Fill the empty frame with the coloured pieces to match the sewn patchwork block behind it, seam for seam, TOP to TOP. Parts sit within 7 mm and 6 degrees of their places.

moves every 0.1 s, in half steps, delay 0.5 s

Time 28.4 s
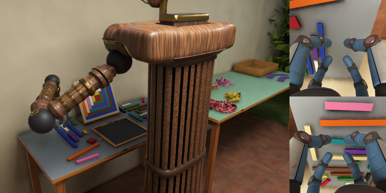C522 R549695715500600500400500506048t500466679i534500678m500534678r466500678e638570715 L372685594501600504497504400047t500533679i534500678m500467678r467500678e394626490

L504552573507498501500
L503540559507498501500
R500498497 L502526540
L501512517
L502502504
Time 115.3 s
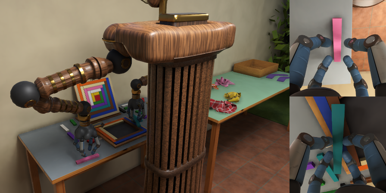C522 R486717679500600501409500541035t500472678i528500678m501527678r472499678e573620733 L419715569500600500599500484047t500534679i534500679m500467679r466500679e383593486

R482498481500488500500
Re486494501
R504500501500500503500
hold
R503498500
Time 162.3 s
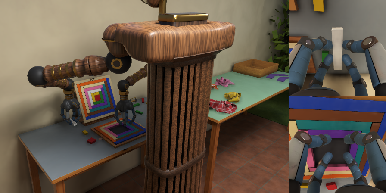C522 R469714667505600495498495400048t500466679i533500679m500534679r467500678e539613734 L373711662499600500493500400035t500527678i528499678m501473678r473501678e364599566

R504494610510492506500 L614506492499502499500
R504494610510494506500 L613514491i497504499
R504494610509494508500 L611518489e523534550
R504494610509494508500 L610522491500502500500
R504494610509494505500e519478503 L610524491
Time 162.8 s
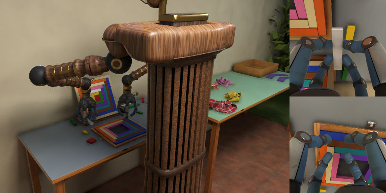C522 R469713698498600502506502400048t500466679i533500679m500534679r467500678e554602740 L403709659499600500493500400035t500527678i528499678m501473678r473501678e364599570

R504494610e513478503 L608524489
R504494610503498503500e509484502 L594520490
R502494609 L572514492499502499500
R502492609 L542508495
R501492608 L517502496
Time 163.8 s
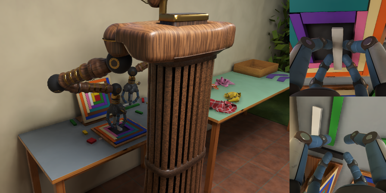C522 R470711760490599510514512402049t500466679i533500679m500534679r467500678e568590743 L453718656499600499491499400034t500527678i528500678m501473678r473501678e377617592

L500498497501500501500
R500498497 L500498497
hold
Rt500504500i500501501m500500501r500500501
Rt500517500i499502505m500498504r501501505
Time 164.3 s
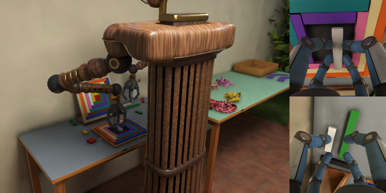C522 R470710774490599511514512402049t500466679i533500679m500534679r467500678e566590743 L453718656500600499491499400034t500527678i528500678m501473678r473501678e377618592

Rt500541493i498503508m500497507r502502508
Rt500554483i498504508m499504509r502503509
Rt500542482i498504505m499497505
Ri497502502
Rt500509493i498501501m500494500
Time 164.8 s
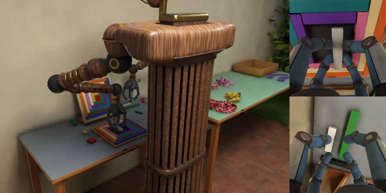C522 R470710774490599511514512402046t500468679i534500679m500534680r466500679e567590743 L453718656499600499491499400034t500527678i528500678m501473678r472501678e377618592

Rt500502498i498500499m500496499r502500499
Rt500495504i491499491m500493490r509499491
Rt500489508i495496471m501493470r505498471
Rt500475516i500496452m501502451r501497452
Rt500477515i511497455m501503456r488498455
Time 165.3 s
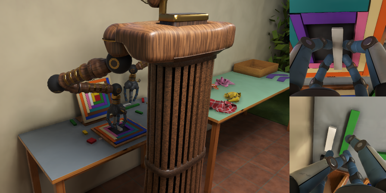C522 R470710774490599511514512402000t500525663i533505689m499533689r467503690e567590743 L453718656499600499491499400034t500527678i528500678m501473678r472501678e377618592

Rt500478514i513498474m501499464
Rt500492503i509499491m500504491
Rt500497501i505500497m500503496r496500497
Ri502500498m500501497
R500506497t500500501 L501502496504500504500
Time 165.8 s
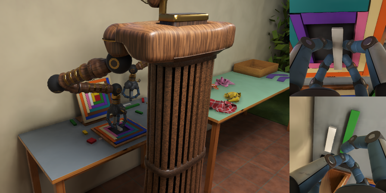C522 R470710774490599511514512402000t500514671i522501650m500532656r478500650e567590743 L453718656499600499491499400034t500527678i528500678m501473678r472501678e377618592

R500524497 L501510493513498509500
R501542496 L504516493516498512500
R500552497 L502516494515500510500
R500548497 L502512494
R500534497e480522496 L505506491503500503500
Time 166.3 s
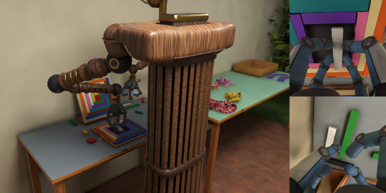C522 R470711774490599511514512402015t500500678i534500632m500534633r466500632e567590743 L453718656499600500491499400034t500527678i528500678m500473678r472501678e377618592

R500518497e487510497 L505506491499500499500t500498499i498502499m498502499r502498499
L502510494494500495500t500499500i499500500m500501500r501500500
R507498493 L499512499490500491500t500501500i501500500m500499500r499500500
R519498488 L497512503487500488500t500502500i502501500m500499500r498500500e499494507
R528498487 L497510503488500489500t500503500i503501500m499498500r497500500
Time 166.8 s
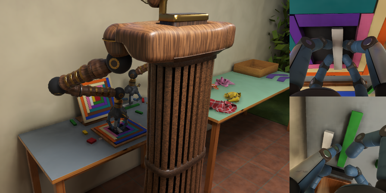C522 R470723774490599511514512402015t500500679i534500632m500534632r466500632e564598741 L453722655491599510491509401034t500527678i528500678m500473678r472501678e378621591

R530498487 L496502502t500503500i503501500m499497500r497500500
R523490489 L499494501495500503500t500503500i503501500
R512480492 L501486501487500515500i501500500m500497500
R495468503503500500500 L501484501480500522500t500501500i501500500m500498500r499499500
R475462510504500504500 L498488496477500525500m500498500
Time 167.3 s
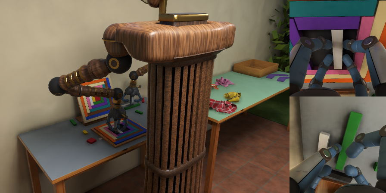C522 R473724772490599511514513402015t500500679i534500632m500534632r466500632e565599741 L454725655498600502491501400038t500529678i529499678m501471679r471501678e379621591

R453462517509500508500e475486504 L488492487483500519500t500501501i501500501r499499501
R435466525515498510500e459492504 L473496473
R432472525515498510500e459500501 L468498469
R449482519510498509500 L474498475
R471490512 L488498487
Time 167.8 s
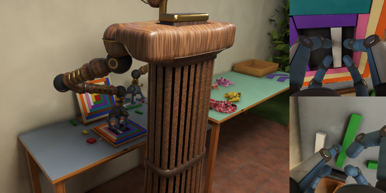C522 R475720772489599513514514402015t500500679i534500632m500534632r466500632e570596741 L453723655488599489492488401044t500532678i532500678m500468679r468501678e382619601

R490496505503500503500 L498498496499500501500
L500500497
L500500497i499502500
R500496497 Li499502499
hold
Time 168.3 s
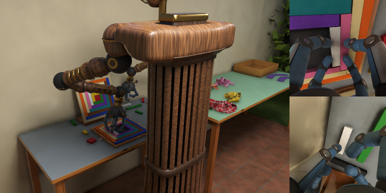C522 R460713778481596522513524404015t500500679i534500632m500534632r466500632e563594742 L447722650482597484493483402047t500533679i534499679m501467679r467500679e382617603

hold
R497496495 L497500495
R497494495 L495500493
hold
Li497503500m498501500
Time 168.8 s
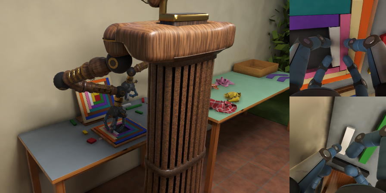C522 R460713779480595522513525404015t500500679i534500632m500534632r466500632e563594742 L447722650481597484493482402047t500533679i534499679m500467679r467500679e382617603

hold
Li497504499
R506498487 L500498497500500500500i497504499m498502500
R521498470 L503494500501500499500i496505499m497502500
R534498458 L504482501505500494500i497504499r499500500e490486494
R538498454 L506464500512500487500
R532498461 L486460501515500484500m501499500
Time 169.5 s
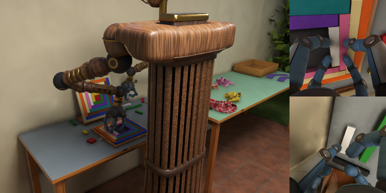C522 R459712779480595522513525404015t500500679i534500632m500534632r466500632e562594742 L447722649482597484493482402048t500533679i535498679m501466679r467500679e382617602

R516498479 L445476505513500485500t500501500i501498500
R502498491 L413490508512500484500
L397494510512500484500i502498501
L392494511513500482500e463470400
L394494508514500481500i501499500e470474401
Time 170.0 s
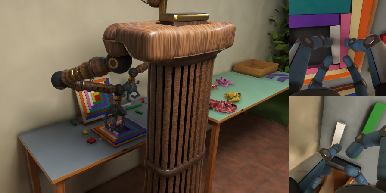C522 R465712772480595523513526404015t500500679i534500632m500534632r466500632e569593742 L448718650487598488492487401046t500533679i532503679m498468679r467500679e379614599

Re487496502 L393492506516500479500e480484405
L394492508516500479500e488494411
L393492509516498479500e496500424
L393494509516498479500e502510435
L394494510517500481500e505518449
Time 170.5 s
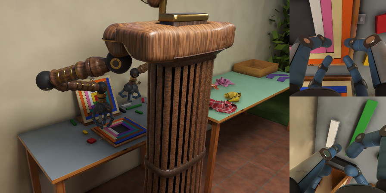C522 R467713769480595523513525404015t500500679i534500632m500534632r466500632e572593742 L426714653502600500491500400048t500534679i533501679m500466679r466500679e367607574

L397496513517500481500e509530465
L401494524516500479500e512536492
L407494541514500481500e514540523
L423496563515500484500e515540556
L445498580513500485500e516538581
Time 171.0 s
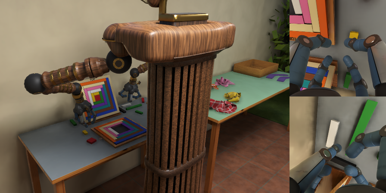C522 R467712769480595523513525404015t500500679i534500632m500534632r466500632e571592742 L397712657522597514494515401048t500534679i534500679m500466679r466500679e365605551

L466500580511500488500e516530587
L484500563508498491500e514518571
L497498540505498497500e511512548
L501496517
L503498503501500501500
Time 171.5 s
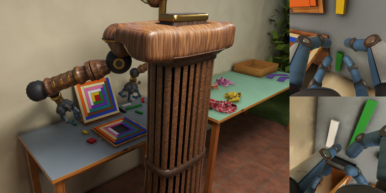C522 R467712769481595523513525404015t500500679i534500632m500534632r466500632e571592742 L372711667540588527498530405048t500534679i534500679m500466679r466500679e368614551

hold
hold
hold
hold
R503500500 L503498500
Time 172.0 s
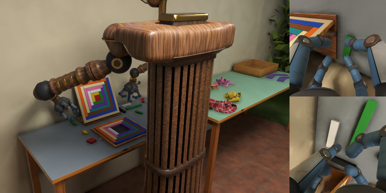C522 R467712769480595523513525404015t500500679i534500632m500534632r466500632e571592742 L367711681546583532501536407048t500534679i534500679m500466679r466500679e370619566

hold
R503500500 L503498500
hold
hold
hold
Rt500489504i503500509m500503509r497500509
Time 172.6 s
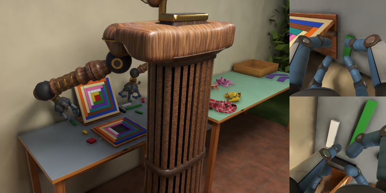C522 R467713769480595523513525404015t500500679i534500632m500534632r466500632e571592742 L367711682546583533501536407048t500534679i534500679m500466679r466500679e370619566

Rt500456512i518500533m500518533r481500533
Rt500419508i549500545m500549545r450500545
Rt500409496i562500535m500562535r438500535
Rt500439490i555500514m500555513r446500513
Rt500468490i530500501
Ri513500498m500513498r487500498
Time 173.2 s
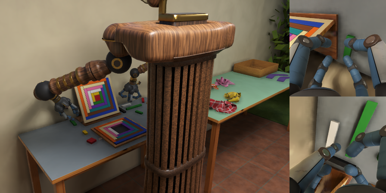C522 R468713769480595523513525404023t500493682i536500638m500536638r465500638e571592742 L367711682546583533501536407048t500534679i534500679m500466679r466500679e371619566

hold
Rt500498499
Rr499500500
Rt500500499
Rt500501500 Lt500492500i500500502m500500501r500500501
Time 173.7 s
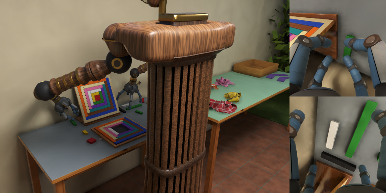C522 R468713769480595523513525404195t500393680i607500680m500607679r394500679e571592742 L367711682546583533501536407048t500534679i534500679m500466679r466500679e371619566

Lt500475499i499498506m500501505r501499505
Lt500453490i499496509m500498509r499497509
Lt500448481i498496507m500501509r501497509
Lt500463481i496497503m500504504r504498504
Lt500482488i493498500r506499500
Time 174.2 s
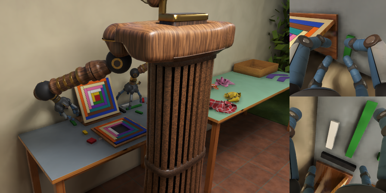C522 R468713769480595523513525404196t500390679i609500679m500609679r390500679e571592742 L367711682546583533501536407048t500534679i534500679m500466679r466500679e371619566

Lt500496497i496499500m500504500r503499500
Lt500501501i498500499m500504498r503500498
Lt500505504i495502488m500508486r506501486
Lt500518512i498504464m500506464r505503465
Lt500523515i507505449m500497452r495503454
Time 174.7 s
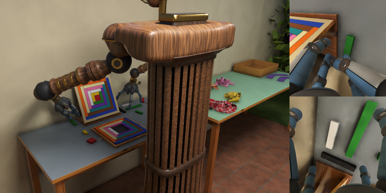C522 R468713769480595523513525404196t500390679i609500679m500609679r390500679e571592742 L367711682546583533501536407000t500475662i533495689m500466690r466497690e371619566

Lt500521514i513503460m500498457r489502463
Lm501499475
Lt500505503i505500494m500495494r494500494
Li502500497m500497496r496500496
Rt500502500i498500500m500498500r502500500 Lm500498495r498500495
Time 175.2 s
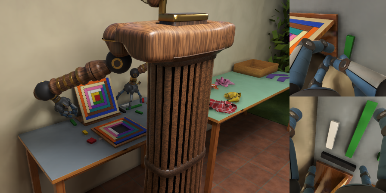C522 R468713769480595523513525404196t500390679i609500679m500609679r390500679e571592742 L367711682546583533501536407000t500478665i521498664m499467672r479499664e371619566

Rt500507500i493500500m500493500r508500500 L503510511t500502500
R500498500499502499500t500512500i488500500m500488500r512500500 L503528527t500502501
Rt500511500i488500500m500489500r512500500 L506546532t500500499
R499500501499502499500t500508500i489500500m500489500r511500500 L503554530t500499499
R497498500497502500500t500505500i489500500m500489500r511500500 L504546517t500499499
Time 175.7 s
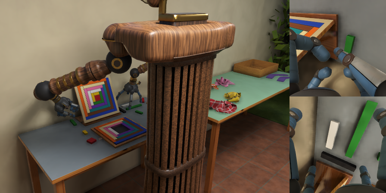C522 R468713769480595523513525404196t500391679i609500679m500609679r390500679e571592742 L367711682546583533501536407014t500500679i534500632m500466635r466500635e371619566

R497498500497502500500t500505500i489500500m500489500r511500500 L502530504
R497498500499504499500t500506500i489500500m500489500r511500500 L500512497e505502515
R497498500497504497500t500507500i489500500m500489500r511500500 L500502497
R497498503496504499500t500508500i488500500m500489500r512500500 L494498492
R496500504496504499500t500509500i488500500m500489500r512500500 L489500488
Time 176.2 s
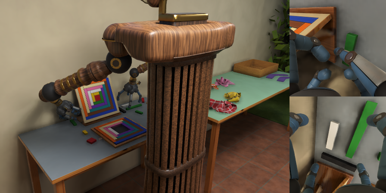C522 R467713770482596522512524404168t500405679i593500679m500593679r407500679e570592742 L368721689547582532501536407014t500500678i534500632m500466632r466500632e375624576

R497500503497504497500t500509500i488500500m500489500r512500500 L481498483
R497500503497504497500t500509500i488500500m500488500r512500500 L478498480
R495500503497504497500t500509500i488500500m500488500r512500500 L478498480t500501501
R495498503494506498500t500509500i488500500m500488500r512500500 L482498484
R496498504494506498500t500511500i488500500m500488500r512500500 L488490489
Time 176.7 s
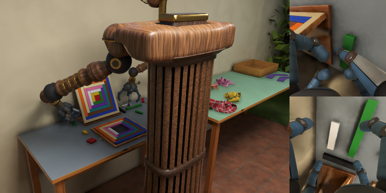C522 R466713771483597519509520403141t500416679i575500679m500576679r425500679e568593742 L367724688546583533501536407014t500500678i534500632m500466632r466500632e376625578

R496500507496506496500t500512500i488500500m500487500r512500500 L497478495499500501500
R495500506496508496500t500512500i487500500m500487500r513500500 L501468496494502510500e484468499
R493498505494508498500t500513500i487500500m500487500r513500500 L502464491487502521500e474450496
R496500504494506498500t500513500i487500500m500487500r513500500 L499466486483504528500e474444499
R498500506494508495500t500513500i494500500m500489500r506500500 L499474480483504528500e479446505
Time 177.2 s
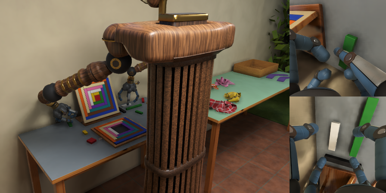C522 R465714772487598515505516401109t500431679i557500679m500559679r443500679e565594742 L361724684546582533501536407014t500500679i534500632m500466632r466500632e376625576

R495500506496508496500t500513500i494500500r506500500 L499478480483504528500
R492500506496506496500t500513500 L497480479482506527500
R495500506496506496500t500503499i493500498m500494498r507500498 L500482479482506527500
R495500506496506496500t500502499i498500499m500499499r502500499 L499484477480506528500
R495500506494508498500t500503500 L497484476482504527500e495452536
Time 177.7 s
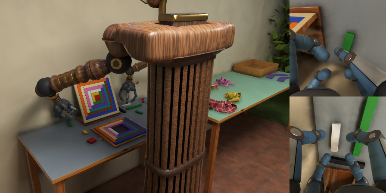C522 R464714774491599511499510401069t500451679i539500679m500539679r462500679e561595742 L360717682533592523494527404015t500500679i534500632m500466632r466500632e370616573

R493500507496508496500 L497484476483504522500
R496498504497504497500 L499488483490502515500
hold
hold
hold
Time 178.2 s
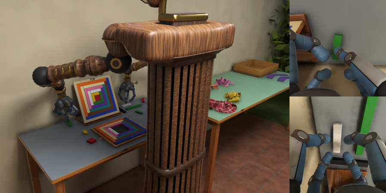C522 R462715776495600506493505400050t500463679i533500678m500532678r468500678e555597741 L358713675508599506485507401015t500500679i534500632m500466632r466500632e366601575

hold
R503524497
R503546497e474532490
R501552496
R501540499t500503500i498500501m500498501r502500501
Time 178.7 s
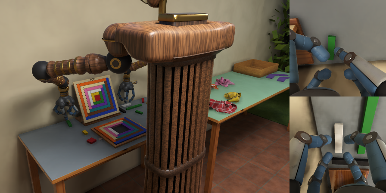C522 R461715777497600504490503401048t500467679i533500678m500534678r467500678e552598741 L357711673499600500484500401015t500500679i534500632m500466632r466500632e365595578

R503526497t500505500i496500501m500496501r504500501
R501508499t500505500i495500500m500495500
Rt500501499i499500499m500499499r502500499
Rt500504498i494500497m500494497r506500497
Rt500504498r507500497
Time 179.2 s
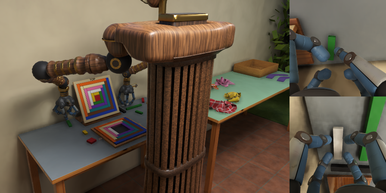C522 R461724777497600503490503401047t500467679i533500678m500534678r467500678e549602739 L357711673500600500484500401015t500500679i534500632m500466632r466500632e365595578

Rt500504499
Rm499496499r504501499 Li500500501m500500501r499500501
Ri496498499 Lt500516506i504500514m500496514r495500514
L500498497t500552512i524500537m500476537r476500537
Lt500579508i555500545m500445545r445500545
